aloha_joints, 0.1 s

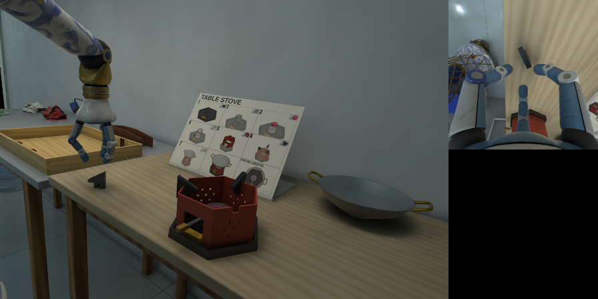R joints -46 59 -41 65 37 67 44, 599 251 96, 1 -1 -100, 79 -62 1, 42, tips 0 -29 147, 25 15 147, -25 15 147. Torso joints 535. Base. Camera 86 -274 312, 92 32 -24, 35 -93 10
[-0.797, 1.036, -0.716, 1.141, 0.649, 1.172, 0.766, 0.29, 0.000, -0.029, 0.147, 0.025, 0.015, 0.147, -0.025, 0.015, 0.147, 0.535, 0.000, 0.000, 0.000]

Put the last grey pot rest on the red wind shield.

[-0.783, 1.073, -0.699, 1.113, 0.658, 1.162, 0.778, 0.29, 0.000, -0.029, 0.147, 0.025, 0.015, 0.147, -0.025, 0.015, 0.147, 0.535, 0.000, 0.000, 0.000]
